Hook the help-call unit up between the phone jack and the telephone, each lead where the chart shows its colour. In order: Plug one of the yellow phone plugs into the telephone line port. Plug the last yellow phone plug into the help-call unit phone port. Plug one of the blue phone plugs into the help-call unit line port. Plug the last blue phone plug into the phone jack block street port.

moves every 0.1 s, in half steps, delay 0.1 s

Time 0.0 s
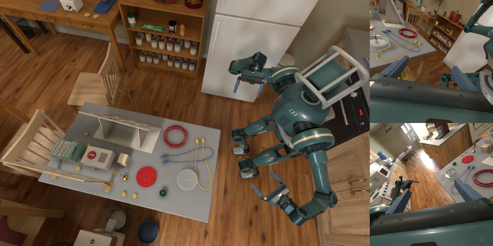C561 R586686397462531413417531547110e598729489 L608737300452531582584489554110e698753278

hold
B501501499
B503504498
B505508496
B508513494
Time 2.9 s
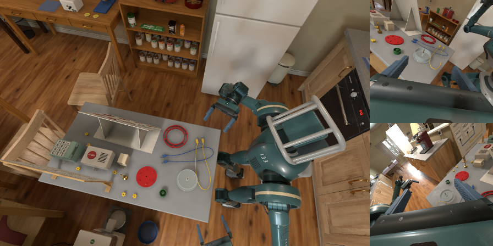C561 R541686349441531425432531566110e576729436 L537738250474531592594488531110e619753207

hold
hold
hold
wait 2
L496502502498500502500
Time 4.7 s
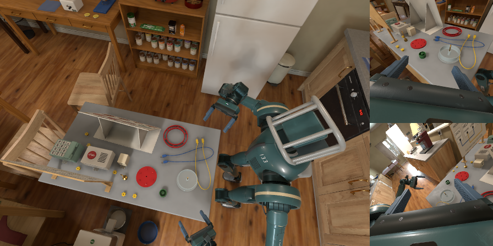C561 R541686349441531425432531567110e576729436 L514747255450543575586531540110e609756207

L430498516462494548500e467506506
L431488520460494552500
L431476524457496557500
L434462529455498561500
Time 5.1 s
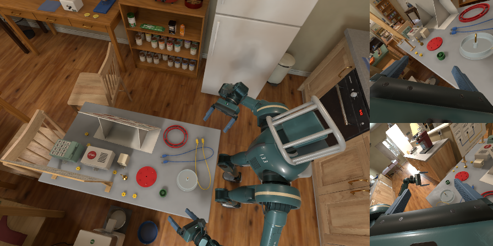C561 R541685349441531425432531567110e576729436 L498747258432541561567568529110e601757209

L439450535452500567500
L448438544449502571500e459498507
L461426554449504575500e459492505
L478414566446508580500e459492505
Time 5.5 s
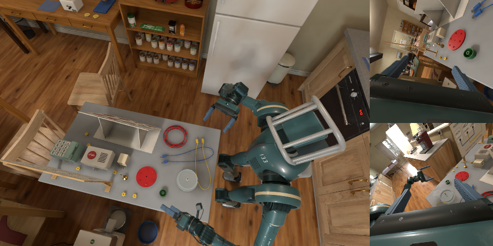C561 R541686349441531425432531567110e576729436 L485737266416524549526597498110e592756210

L495408578446510584500e459490507
L514408588445510588500e459488507
L535402597444512596500e461488509
L555398599447514605500
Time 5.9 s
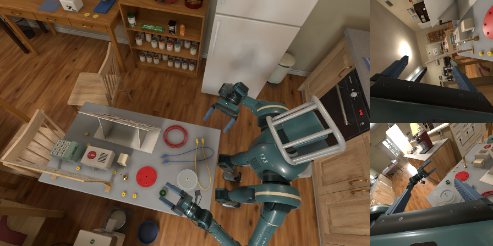C561 R541686349441531425432531567110e576729436 L483718283415490552465584458110e583754211

L571404595455514609500
L590420589459514612500
L607438587463514612500
L621458587466514615500
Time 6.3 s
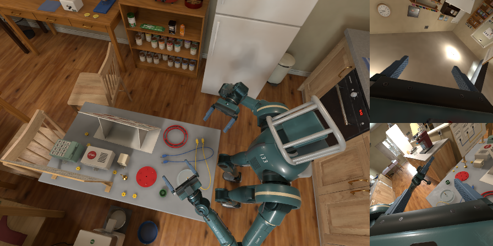C561 R541686349441531425432531567110e576729436 L498697304445454570418514445110e575753215

L631480586471516613500
L634500580471518609500e456494529
L626522573472520605500e456492531
L615544566470520601500e456488533
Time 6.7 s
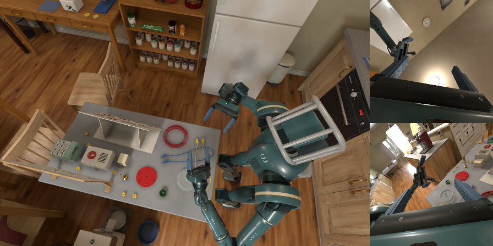C561 R541686350441531425432531567110e576729436 L525692322499449586436435460110e566752221

L600564556470520597500e456484531
L583578546471520593500e458480529
L562588536469522591500e461480528
L541594525468520587500e463476528
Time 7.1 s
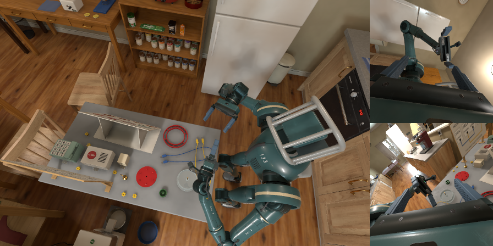C561 R541686349441531425432531567110e576729436 L547705335539484591495401485110e557749227

L522594515467518579500e465476526
L505590505467518575500e467474524
L490582499468518571500e469474525
L477574493466516565500e471472525
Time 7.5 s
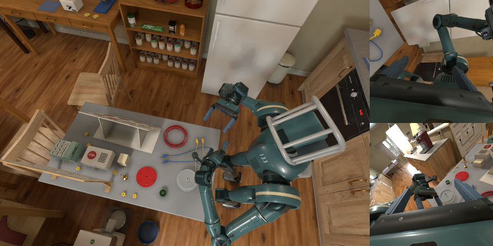C561 R541686349441531425432531567110e576729436 L553725339546534582553416505110e550745233

L467564488469514559500e475474521
L460554483469512555500e478476520
L458542481470508549500e480476520
L456532481473506545500e482476518
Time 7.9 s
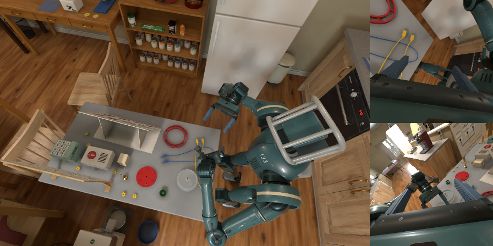C561 R541686349441531425432531567110e576729436 L547740337530570565586451513110e544739238

L458524481475506539500e484478514
L462516481478506534500e486482514
L464512482480504530500e490486513
L470506484483502524500e491486511
